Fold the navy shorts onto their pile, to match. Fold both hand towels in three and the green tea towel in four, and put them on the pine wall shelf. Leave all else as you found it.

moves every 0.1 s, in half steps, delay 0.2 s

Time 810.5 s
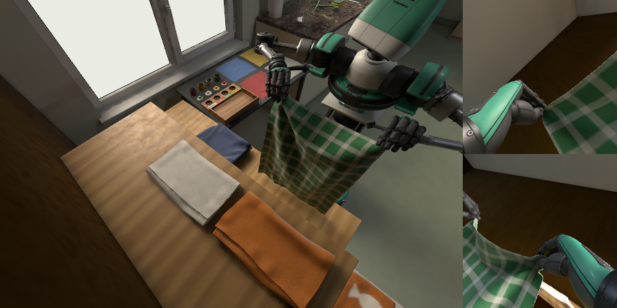C555 R533617381487542410495409458000t516552623i522563626m503545625r487547621l472549609e532641517 L589613328427500431515597484000t513451622i522448626m502449627r488453622l472451609e712651350

B496501500
B484502500
B468504500
L511492511499500502500 B455506499
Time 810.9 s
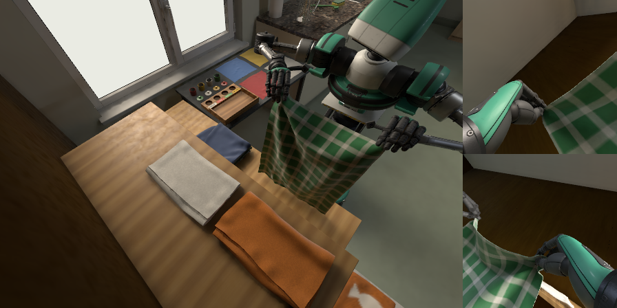C555 R534618382488542410494409458000t516552623i522563626m503545625r487547621l472549609e534641518 L590614328427501431516597484000t513451622i522448626m502449627r488453622l472451609e714651352

B448508499
R508494507500500500500 B447508499
B454506500
B467504500
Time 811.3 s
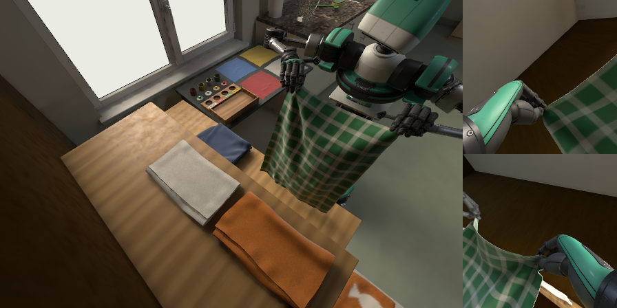C555 R551616396487542410495409459000t516552623i522563626m503545625r487547621l472549609e550641531 L607612343427499431515598484000t513451622i522448626m502449627r488453622l472451609e729651364

B484502500
hold
hold
hold
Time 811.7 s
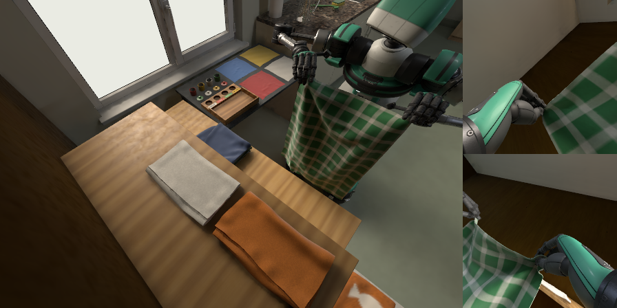C555 R558617402487542410495409458000t516552623i522563626m503545625r487547621l472549609e556641537 L614612349427500431515598484000t513451622i522448626m502449627r488453622l472451609e736651369

hold
hold
hold
hold
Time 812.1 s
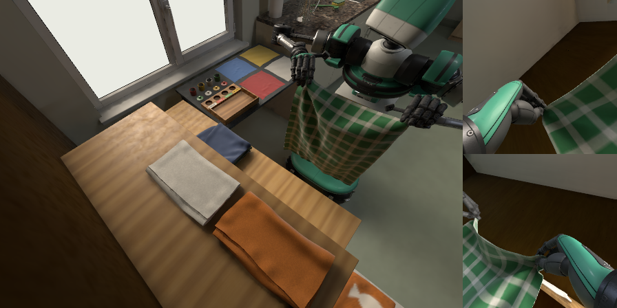C555 R558617402487542410495409458000t516552623i522563626m503545625r487547621l472549609e556640536 L613612348427500431515598484000t513451622i522448626m502449627r488453622l472451609e736651369

hold
hold
L502498501
hold
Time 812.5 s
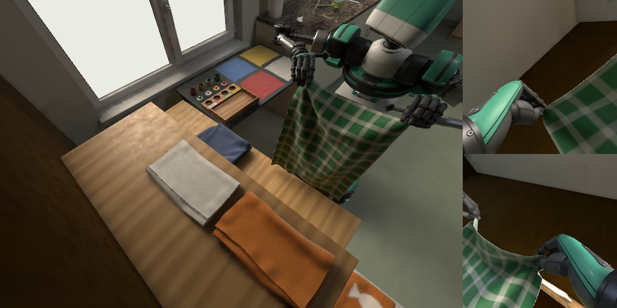C555 R557617401488542410494409458000t516552623i522563626m503545625r487547621l472549609e556641536 L613613348427500431515598484000t513451622i522448626m502449627r488453622l472451609e735651369

hold
hold
hold
hold
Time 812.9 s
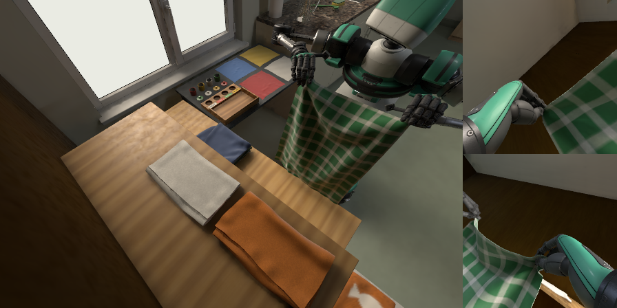C555 R557617401488542410494409458000t516552623i522563626m503545625r487547621l472549609e556641536 L613613348427500431515598484000t513451622i522448626m502449627r488453622l472451609e735651369

hold
hold
hold
hold
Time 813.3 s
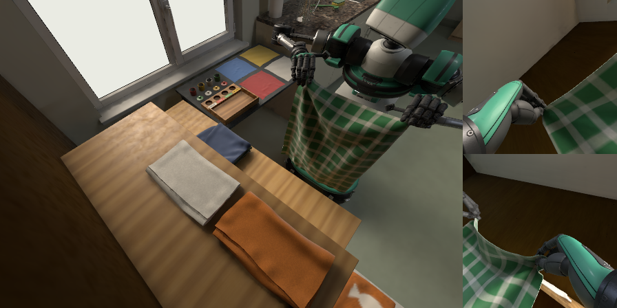C555 R557617401488542410494409458000t516552623i522563626m503545625r487547621l472549609e556641536 L613613348427500431515598484000t513451622i522448626m502449627r488453622l472451609e735651369

hold
hold
hold
hold
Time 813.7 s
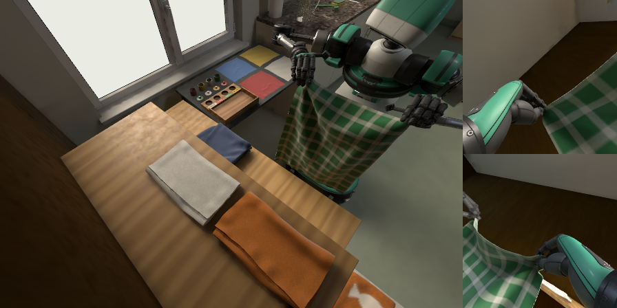C555 R557617401488542410494409458000t516552623i522563626m503545625r487547621l472549609e556641536 L613613348427500431515598484000t513451622i522448626m502449627r488453622l472451609e735651369

hold
hold
hold
hold
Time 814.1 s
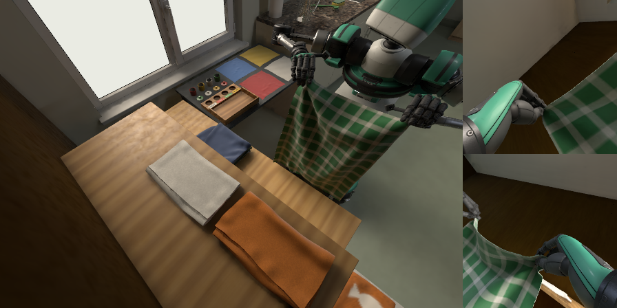C555 R557617401488542410494409458000t516552623i522563626m503545625r487547621l472549609e556641536 L613613348427500431515598484000t513451622i522448626m502449627r488453622l472451609e735651369

hold
hold
hold
hold
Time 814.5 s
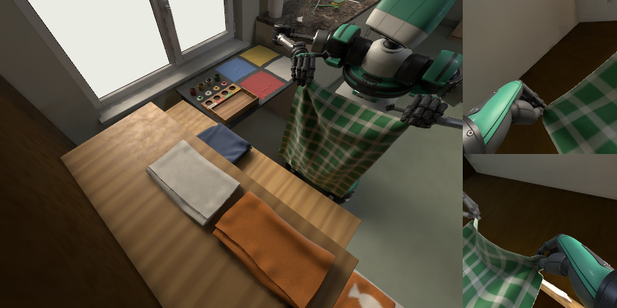C555 R557617401488542410494409458000t516552623i522563626m503545625r487547621l472549609e556641536 L613613348427500431515598484000t513451622i522448626m502449627r488453622l472451609e735651369

hold
hold
hold
hold
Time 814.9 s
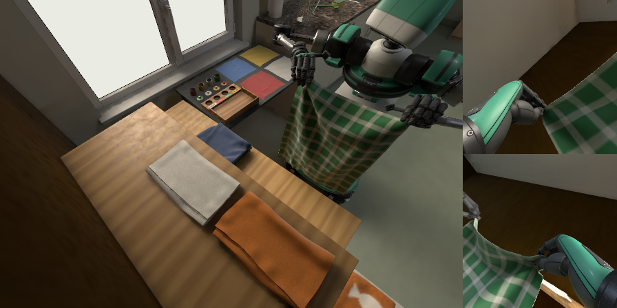C555 R557617401488542410494409458000t516552623i522563626m503545625r487547621l472549609e556641536 L613613348427500431515598484000t513451622i522448626m502449627r488453622l472451609e735651369

hold
hold
hold
hold
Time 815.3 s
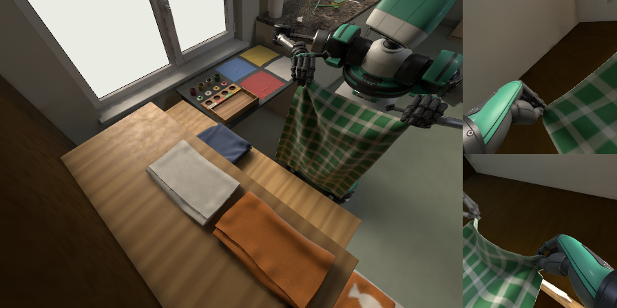C555 R557617401488542410494409458000t516552623i522563626m503545625r487547621l472549609e556641536 L613613348427500431515598484000t513451622i522448626m502449627r488453622l472451609e735651369

hold
hold
hold
hold
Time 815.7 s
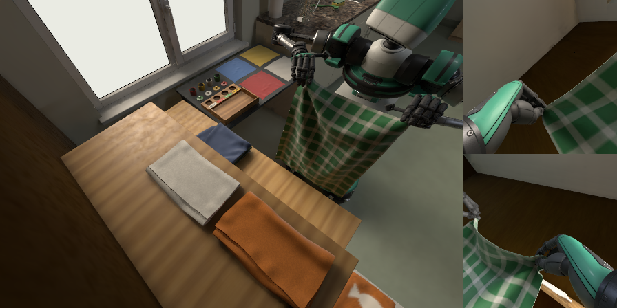C555 R557617401488542410494409458000t516552623i522563626m503545625r487547621l472549609e556641536 L613613348427500431515598484000t513451622i522448626m502449627r488453622l472451609e735651369

hold
hold
hold
hold
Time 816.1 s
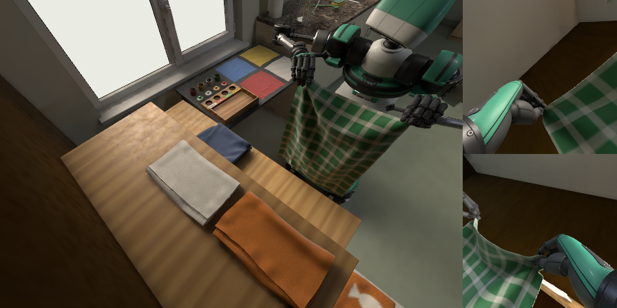C555 R557617401488542410494409458000t516552623i522563626m503545625r487547621l472549609e556641536 L613613348427500431515598484000t513451622i522448626m502449627r488453622l472451609e735651369

hold
hold
hold
hold
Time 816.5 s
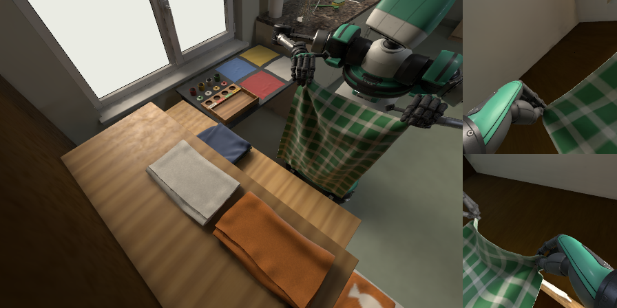C555 R557617401488542410494409458000t516552623i522563626m503545625r487547621l472549609e556641536 L613613348427500431515598484000t513451622i522448626m502449627r488453622l472451609e735651369

hold
hold
hold
hold
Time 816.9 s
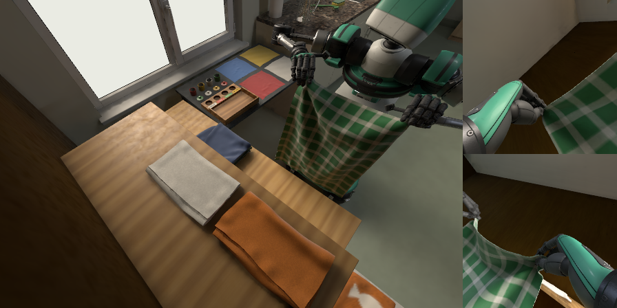C555 R557617401488542410494409458000t516552623i522563626m503545625r487547621l472549609e556641536 L613613348427500431515598484000t513451622i522448626m502449627r488453622l472451609e735651369

hold
hold
hold
hold
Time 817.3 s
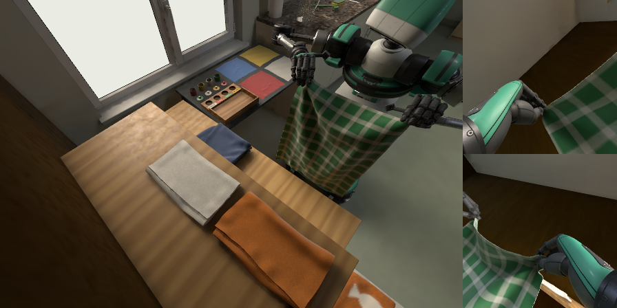C555 R557617401488542410494409458000t516552623i522563626m503545625r487547621l472549609e556641536 L613613348427500431515598484000t513451622i522448626m502449627r488453622l472451609e735651369

hold
hold
hold
R504500506 L505500504
R508500512 L508500507
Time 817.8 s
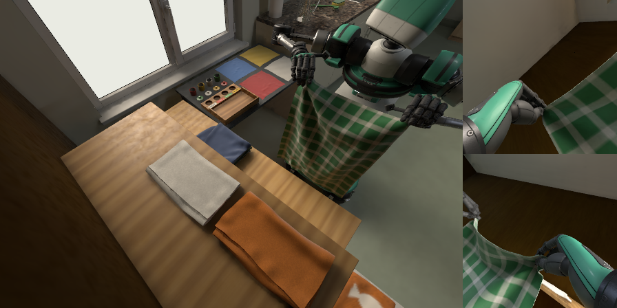C555 R557617401488542410494409458000t516552623i522563626m503545625r487547621l472549609e556641536 L613613348427500431515598484000t513451622i522448626m502449627r488453622l472451609e735651369

R512498519 L513500511
R514498525 L514500514
R518498526 L516502515
R516500525 L517504513
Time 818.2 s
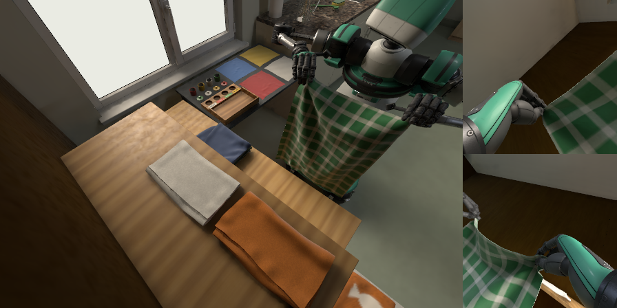C555 R559617404488542410495409458000t516552623i522563626m503545625r487547621l472549609e558641540 L615613350427500431515598484000t513451622i522448626m502449627r488453622l472451609e738651370

R511500517 L514506509
R507504511 L510510508
R502512505 L505518504
R502522505 L503524503
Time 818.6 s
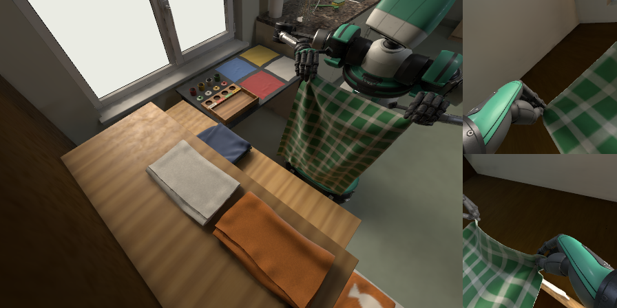C555 R562617408488542410494409458000t516552623i522563626m503545625r487547621l472549609e559641543 L618614352427500431515598484000t513451622i522448626m502449627r488453622l472451609e741650372

R500532504 L504530501
R500538504 L504534501
R501538503 L502536501500498500500
R502538501 L500534500
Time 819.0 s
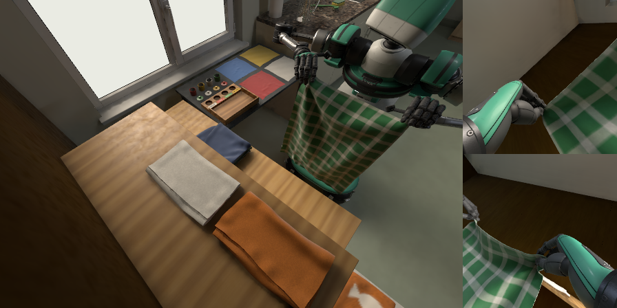C555 R562623409487542410494409458000t516552623i522563626m503545625r487547621l472549609e560644545 L619620352427500431515598484000t513451622i522448626m502449627r488453622l472451609e742651373

R500534500 L500532500
R498532499 L500532500
R498530499 L500530500
R497530497 L498528499
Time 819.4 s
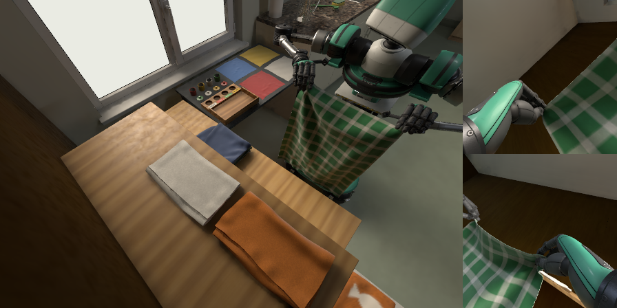C555 R562631409488542410494409458000t516552623i522563626m503545625r487547621l472549609e560646546 L619627353428500431515598484000t513451622i522448626m502449627r488453622l472451609e742653373

R496528494 L497528497
R494528493 L497530497
R492528493 L495530496
R492530493 L495528496
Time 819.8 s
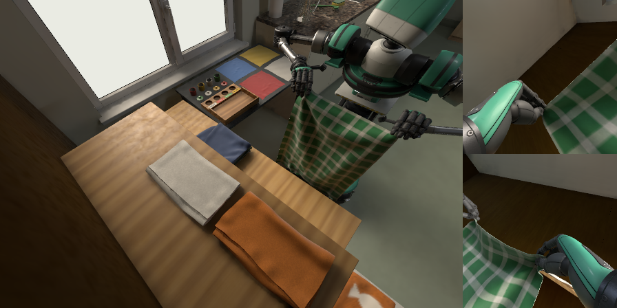C555 R561637408488542410495409458000t516552623i522563626m503545625r487547621l472549609e560648546 L618633352428500431515598484000t513451622i522448626m502449627r488453622l472451609e742655373

R492526493 L496524494
R494524493 L496522494
R496518494 L497518497
R497512497 L499512497
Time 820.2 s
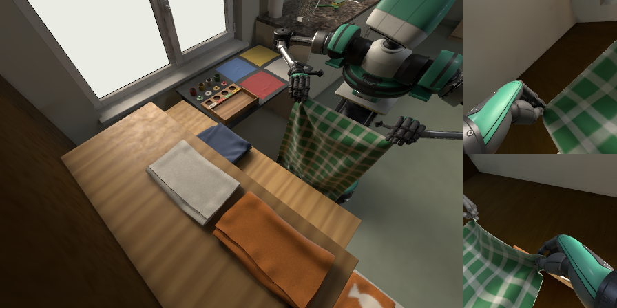C555 R559643407488543410494409458000t516552623i522563626m503545625r487547621l472549609e560651544 L617638351428500431515598484000t513451622i522448626m502449627r488453622l472451609e741657373

R497504497
L500500500
hold
hold
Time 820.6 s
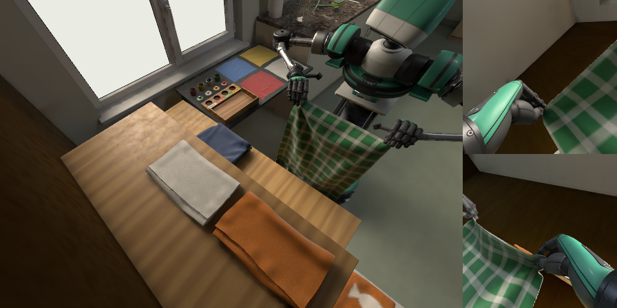C555 R559644406488543410494409458000t516552623i522563626m503545625r487547621l472549609e560652544 L617640351428500431515598484000t513451622i522448626m502449627r488453622l472451609e740658373

hold
hold
L500500500
hold
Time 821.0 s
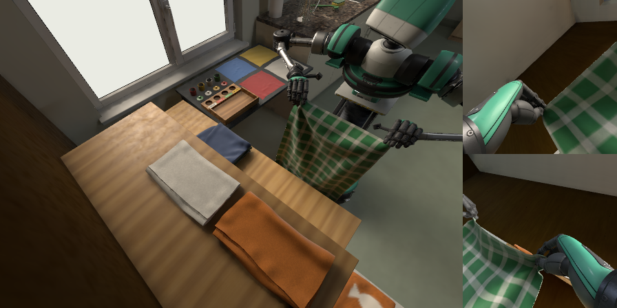C555 R559644406488543410494410458000t516552623i522563626m503545625r487547621l472549609e560652544 L617640351428500431515598484000t513451622i522448626m502449627r488453622l472451609e740658373

hold
hold
hold
B504500500
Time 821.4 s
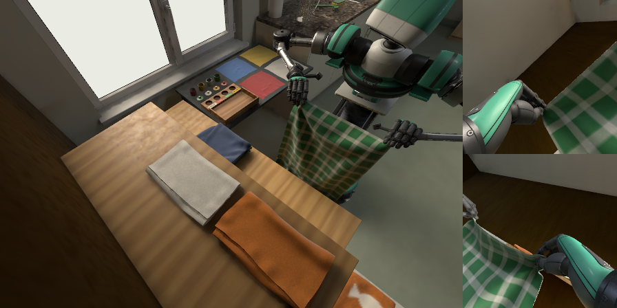C555 R559644406488543410494410458000t516552623i522563626m503545625r487547621l472549609e560652544 L617640351428500431515598484000t513451622i522448626m502449627r488453622l472451609e740658373

B511500500
R498500499 B520500500
B528500500
B534500500
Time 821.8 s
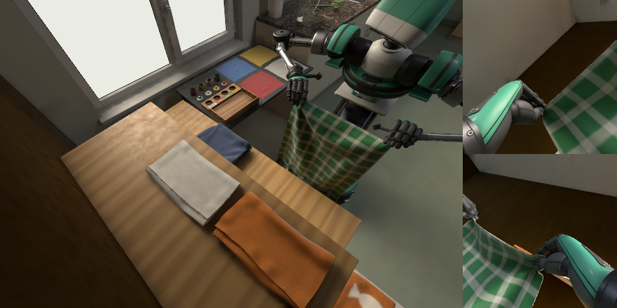C555 R555644403487542410495409458000t516552623i522563626m503545625r487547621l472549609e557652541 L614640347428500431515598484000t513451622i522448626m502449627r488453622l472451609e737658370

B537500499
B538500499
B538500500
B535500500
